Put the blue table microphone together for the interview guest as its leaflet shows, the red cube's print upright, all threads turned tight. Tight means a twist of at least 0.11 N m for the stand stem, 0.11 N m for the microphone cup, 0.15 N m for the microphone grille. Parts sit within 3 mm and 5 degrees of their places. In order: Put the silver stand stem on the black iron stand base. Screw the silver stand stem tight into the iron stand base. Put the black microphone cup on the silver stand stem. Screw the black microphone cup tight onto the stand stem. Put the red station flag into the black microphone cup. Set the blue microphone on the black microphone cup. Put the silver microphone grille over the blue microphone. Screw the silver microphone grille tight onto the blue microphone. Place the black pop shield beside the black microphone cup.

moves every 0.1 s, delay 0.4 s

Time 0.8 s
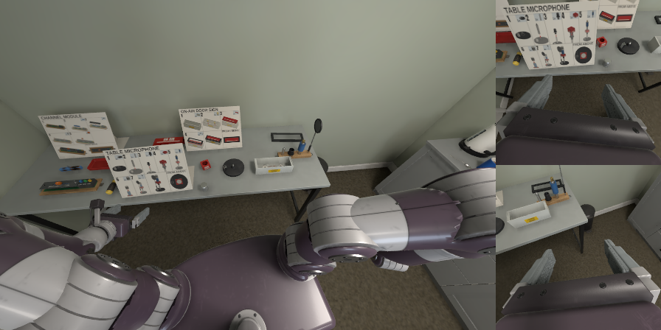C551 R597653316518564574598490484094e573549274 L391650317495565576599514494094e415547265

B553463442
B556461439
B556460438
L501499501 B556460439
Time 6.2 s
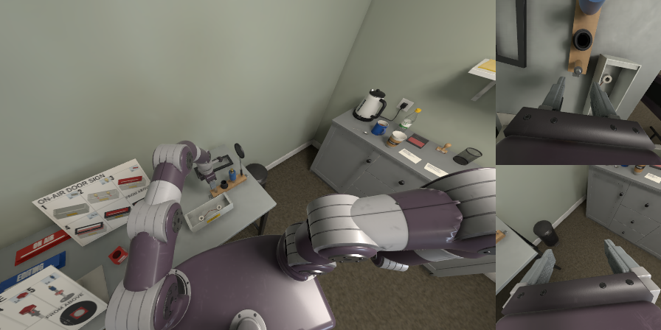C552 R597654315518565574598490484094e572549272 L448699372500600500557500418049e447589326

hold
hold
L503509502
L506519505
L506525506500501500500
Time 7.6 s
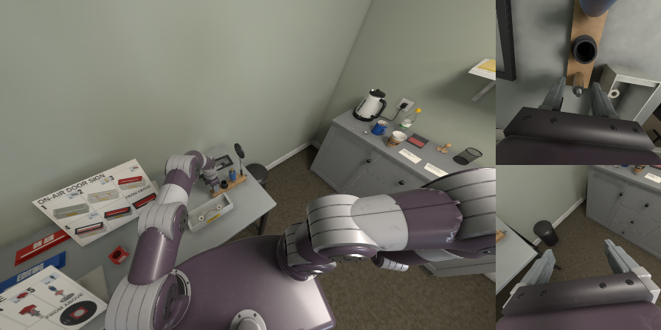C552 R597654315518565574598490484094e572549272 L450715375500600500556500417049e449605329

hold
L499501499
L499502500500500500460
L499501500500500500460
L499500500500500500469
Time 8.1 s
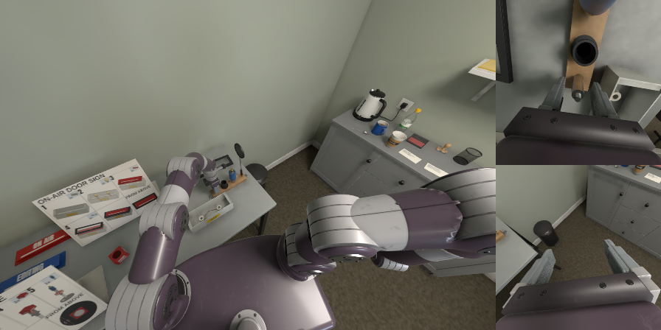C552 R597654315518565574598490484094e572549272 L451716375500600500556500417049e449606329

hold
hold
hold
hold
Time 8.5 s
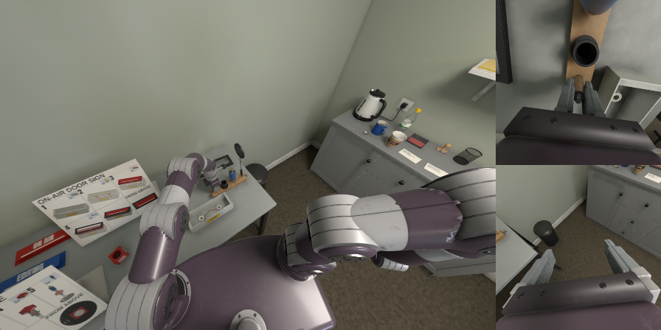C552 R597654315518565574598490484094e572549272 L451717375500600500556500417020e449607329

L499490499
L499481499
L500475499
L499473499
L499467498
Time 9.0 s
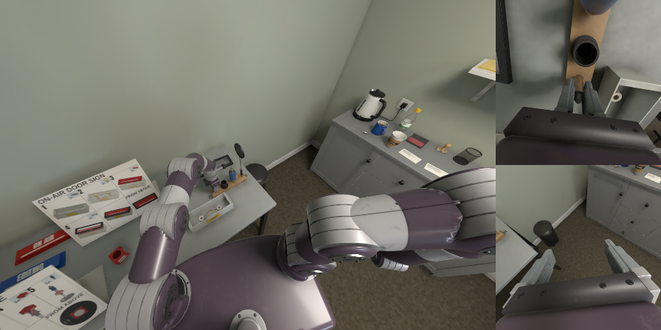C552 R597654315518565574598490484094e572549272 L451716375500600500556500417020e449606329

L496463496500498500500
L484466487500491500500
L472473478500485500500
L465484473499481499500
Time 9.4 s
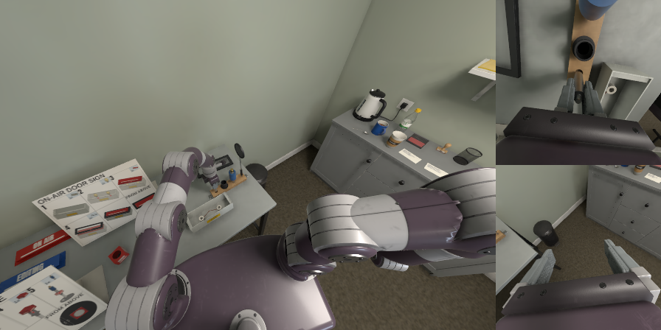C552 R597654315518565574598490484094e572549272 L450705375500600500556500417020e449596327

L464492472499480499500
L465497470499480500500
L466497470500481501500
L467497469500480500500
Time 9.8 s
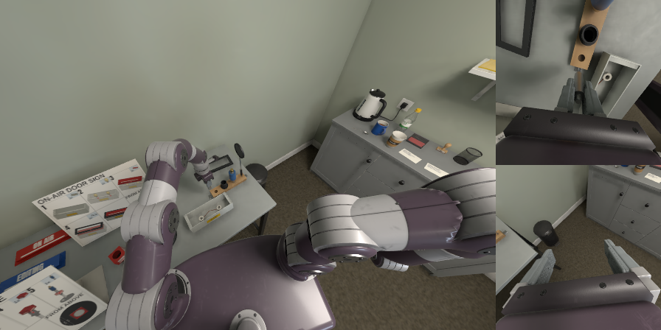C552 R597654315518565574598490484094e572549272 L441694368500600501570501429020e443582323

L468497468500480500500
L468497467499480500500
L469498467499480500500
L470499467500480500500
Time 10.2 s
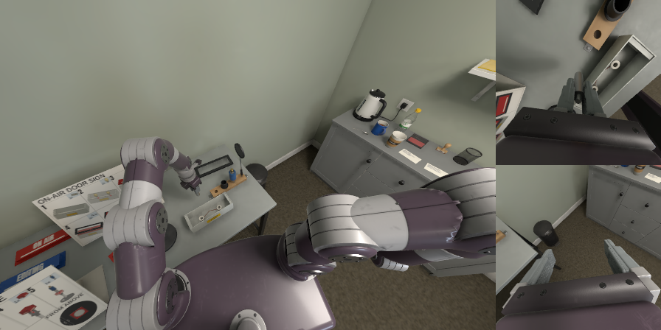C552 R597654315518565574598490484094e572549272 L427693356500600501587500451020e434576319

L471500467500481500500
L472500466500481500500
L472502465499480500500
L473503465499480500500
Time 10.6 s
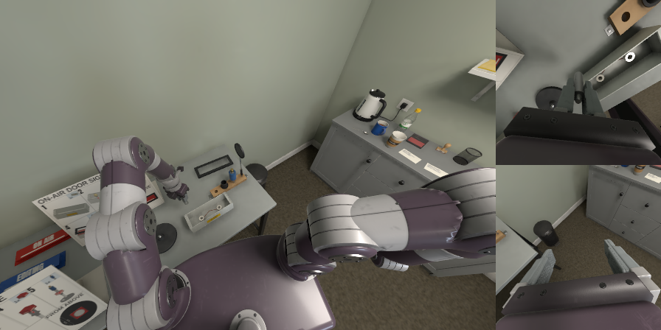C552 R597654315518565574598490484094e572549272 L415693343500600501598500478020e425572314

L475504466500480500500
L476505465500480501500
L477506465499480500500
L479505468500482500500
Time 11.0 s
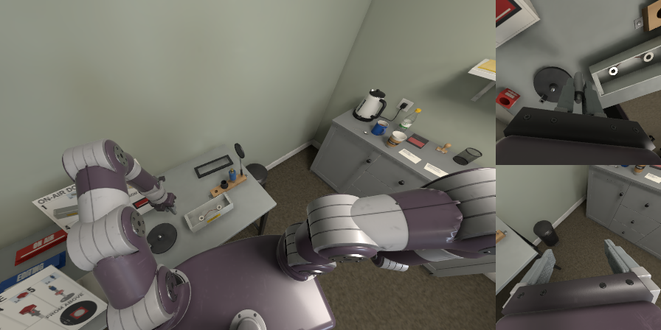C552 R597654315518565574598490484094e572549272 L404694329501600501600499506020e415570308

L482504471500484500500
L486503477500488501500
L491502484499491500500
L496501491499495500500
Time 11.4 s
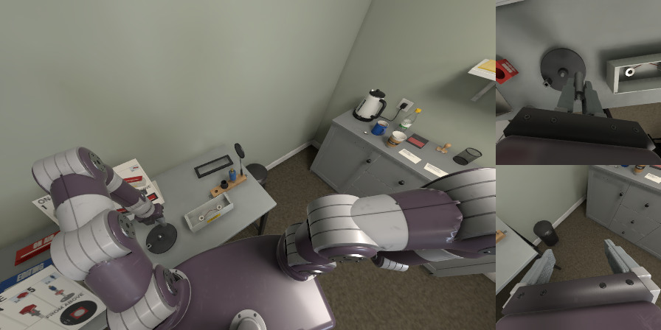C552 R597654315518565574598490484094e572549272 L395696316501600501594499533020e406570301

hold
hold
hold
hold
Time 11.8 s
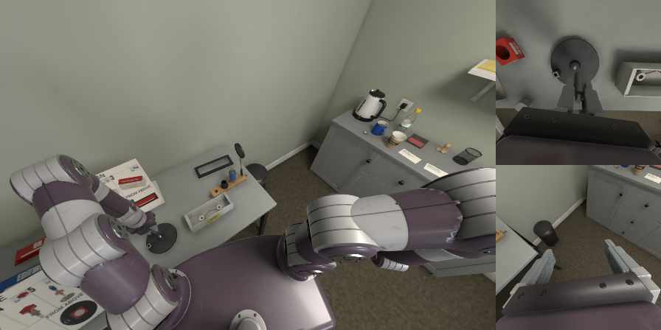C552 R597654315518565574598490484094e572549272 L390697309500600500589500545020e401571298

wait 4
L501499500
hold
L501499500
hold
hold
L496507500
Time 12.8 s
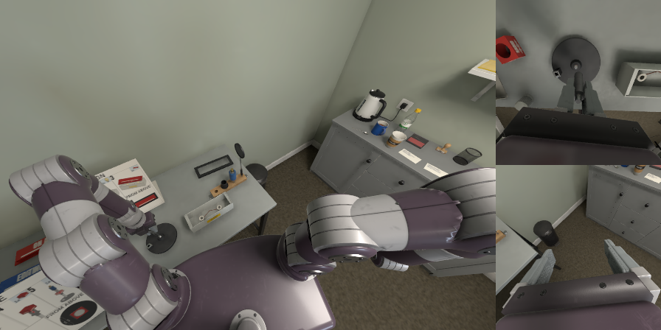C552 R597654315518565574598490484094e572549272 L391697309500600500589500545020e401571298

L493514500
Re499500500 L493516500e489515506
L496514500
L498513500
L500512499
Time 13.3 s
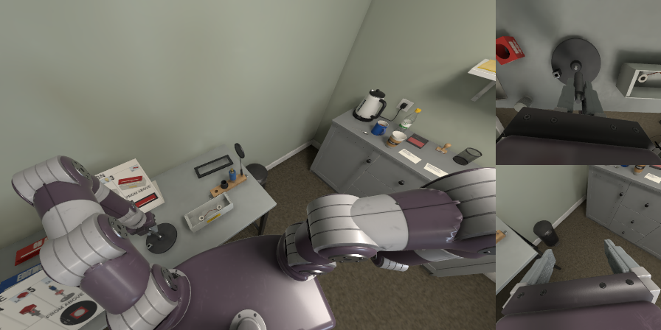C552 R597654315518565574598490484094e572549272 L389700309500600500589500545020e399574299

L500506499
hold
L500499500
hold
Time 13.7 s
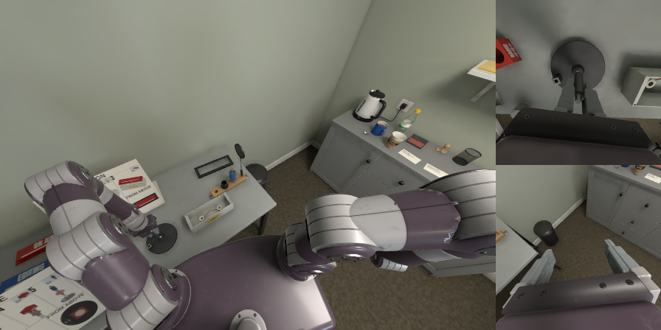C552 R597654315518565574598490484094e572549272 L388707309500600500589500545020e397580301

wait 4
L500499499
L500500499
L500501499
L500502500
L500503500
L500503499
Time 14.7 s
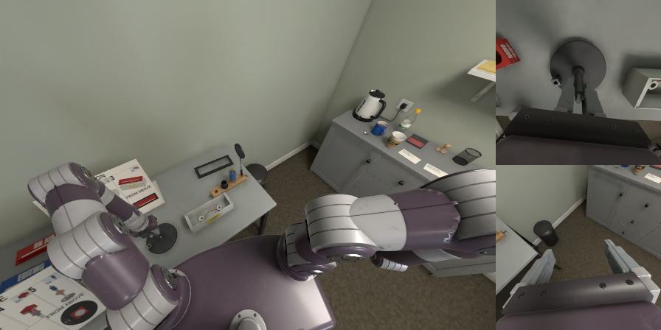C552 R597654315518565574598490484094e572549272 L388708309500600500589500545020e397581301

L500503499
hold
hold
hold
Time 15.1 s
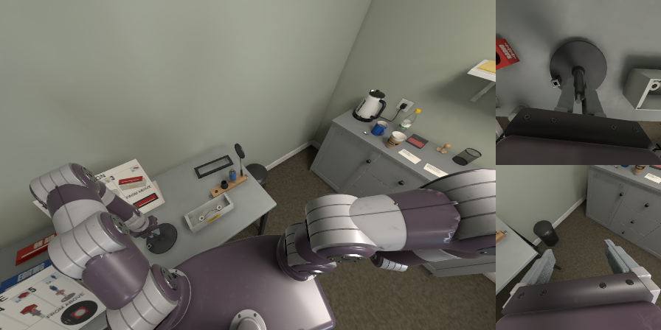C552 R597654315518565574598490484094e572549272 L388709309500600500589500545020e396582301

hold
hold
hold
L501499499
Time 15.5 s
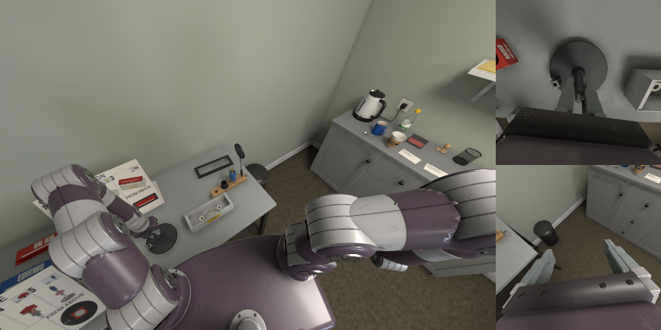C552 R597654315518565574598490484094e572549272 L388710309500600500589500545020e396583301

hold
L501500499500504500500
L501500499500523500500
L501500499500543500500
L500500499500554500500
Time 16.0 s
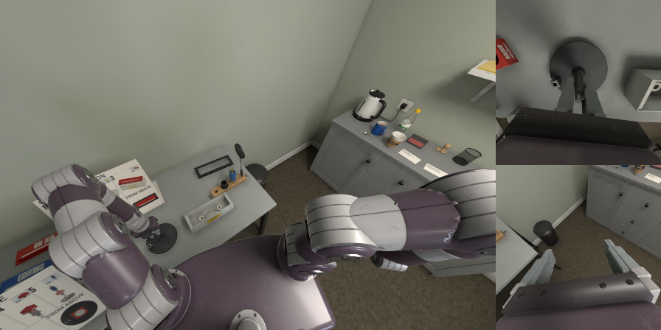C552 R597654315518565574598490484094e572549272 L388710309500600500589500545020e396583301

L500500499500557500500e502501498
Re501500500 L500500499500557500500e504503495
L500500499499557500500e504503496
L500500500499558500500e503503496
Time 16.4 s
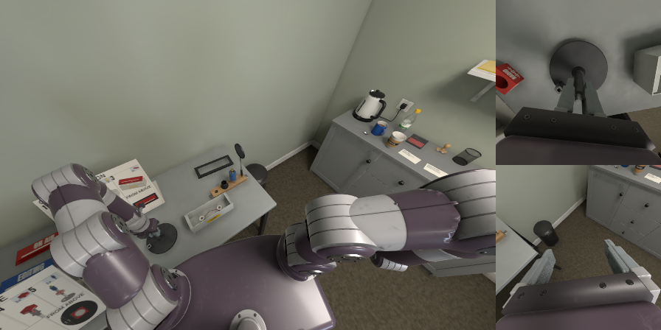C552 R597654315518565574598490484094e572549272 L388710309500600500600500496020e396583302

Re500501500 L500500500500557500500e504503495
L500500500500557500500e503501496
Re501500500 L500500499500557500500e503502496
L500500499500558500500e502501497
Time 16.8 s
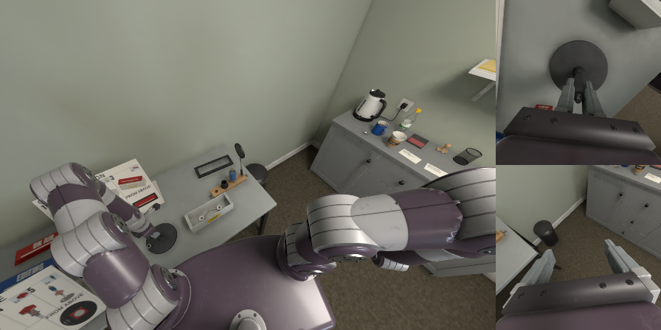C552 R597653315518565574598490484094e572548272 L388709309500600500565500424020e396582301

Re502500500 L501500499499557500500e502502496
L501500499499557500500e502501497
Re502500500 L501500499499557500500e502502497
Re502500500 L501500499499557500500e502502497
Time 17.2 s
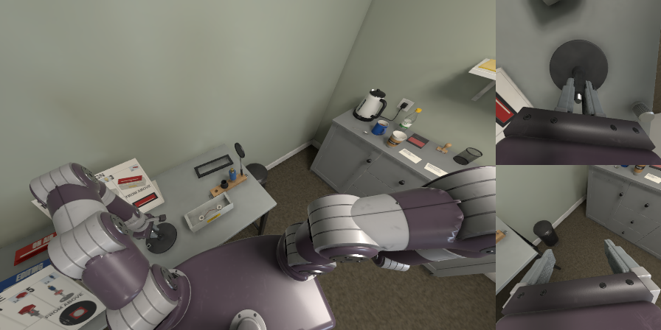C552 R597653315518565574598490484094e572548272 L388709309499600500488500401020e397582301

L501500499499557500500e502501497
Re497501500 L500500499499558500500
L500500499499558500500
L500500500499557500500
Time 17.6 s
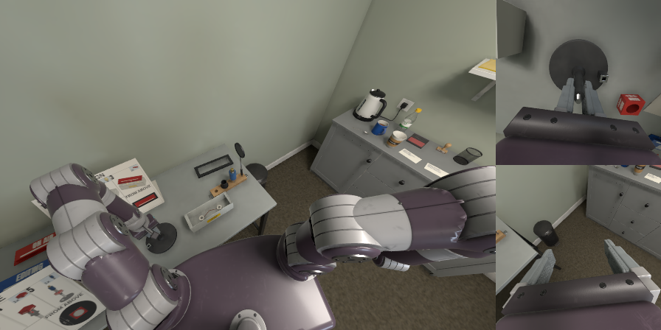C552 R597653315518565574598490484094e573548272 L388709309499600501420500441020e397582300

L500500500499557500500
L500500500498557500500
L500500500498557500500e503501500
L500500500499557501500
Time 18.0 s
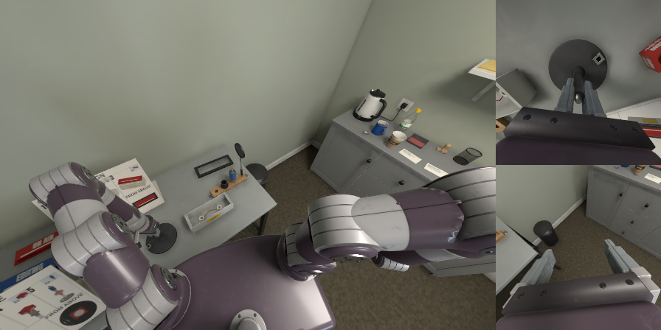C552 R597653315518565574598490484094e573548272 L389709309500600501402499519020e396582302

L500500500500557500500e503501499
L500500500500557500500e502501500
L500500500500557501500e500500501
L500500500500557501500e501500501
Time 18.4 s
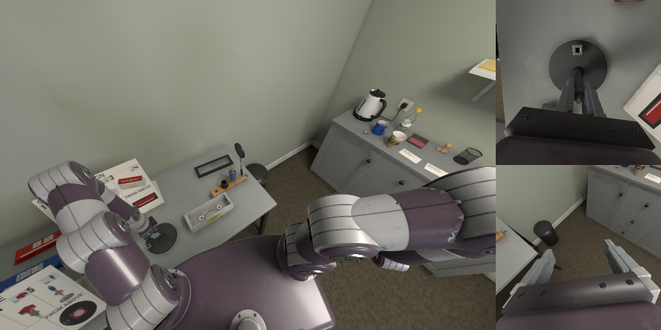C552 R597653315518565574598490484094e572548272 L388709309500600500447500585020e395582302

L500500500500554501500e501500501
L500500500500535501500e501500501
Le515505486
Le515505486
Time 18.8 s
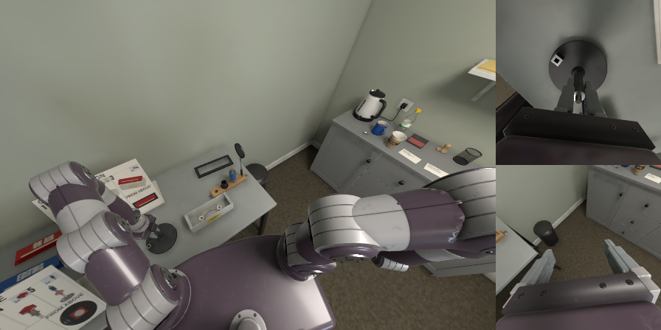C552 R597653315518565574598490484094e573548272 L388710309500600500526500597020e394582302

Le515505486
L500499500500500500500
hold
L500500500500500500515
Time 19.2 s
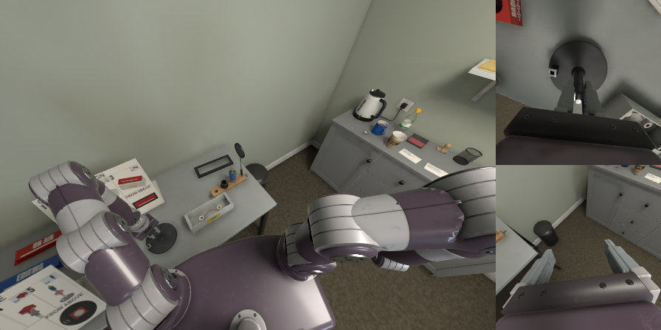C552 R597653315518565574598490484094e573548272 L388709309500600500554500584020e395582302

hold
hold
hold
L500499500500497500500
L500499500500479500500
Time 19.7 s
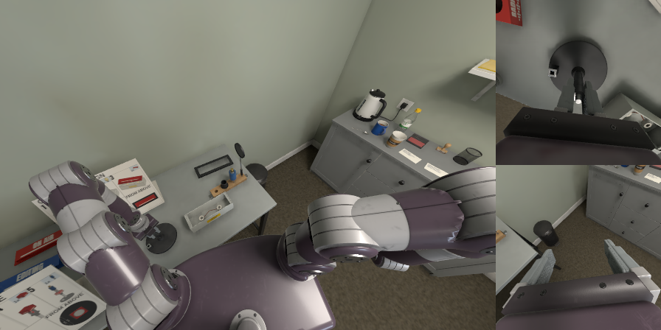C552 R597653315518565574598490484094e572548272 L388709309500600500554500584035e394582303

L500500500500458500500
L500500499500448500500
L500499499500446500500
L500499500501446500500
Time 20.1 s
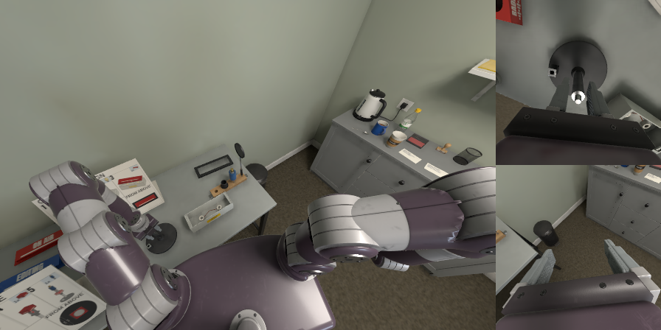C552 R597653315518565574598490484094e572548272 L388709309500600500543500590035e394582303

L501500500501446500500
L500500499500446499500
L500499499500447499500
L500500499500447499500
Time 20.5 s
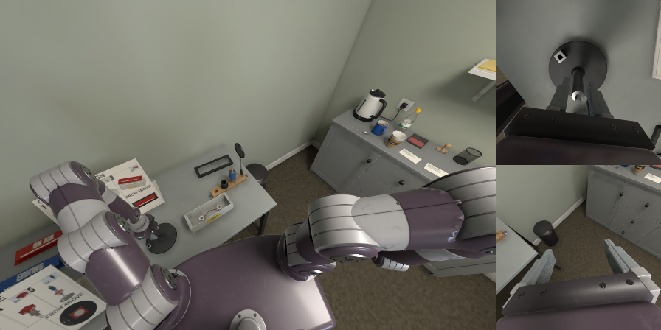C552 R597653315518565574598490484094e572548272 L388709309500600500468500595035e395582303

L500500499500446500500
L500500499500446500500
L500499500501447500500
L501499499500447500500
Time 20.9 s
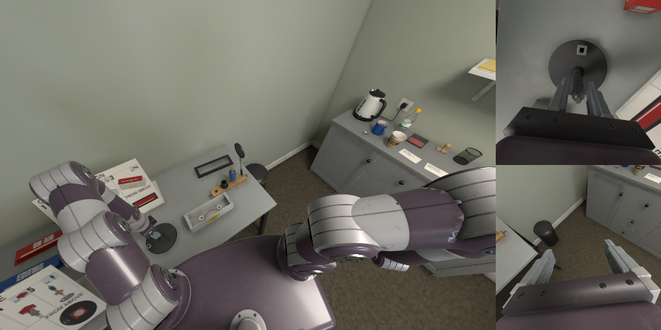C552 R597653315518565574598490484094e572548272 L388709309500600500410500544035e394582303

L501499499500446500500
L500500500500446499500
L500500500500447500500
L500499500500447500500
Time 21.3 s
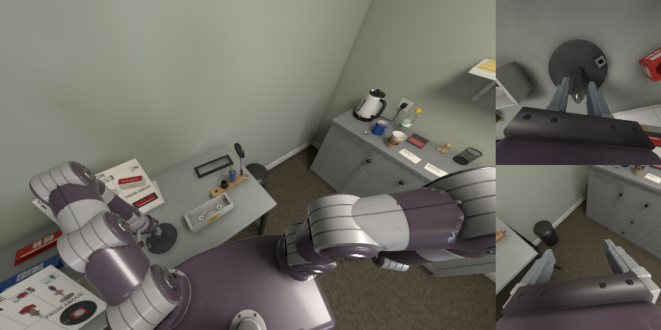C552 R597653315518565574598490484094e572548272 L388709309500600500405500467035e394582303

L500499500501447500500
L500499500501446499500
L500499500501446499500
L500499500500446500500
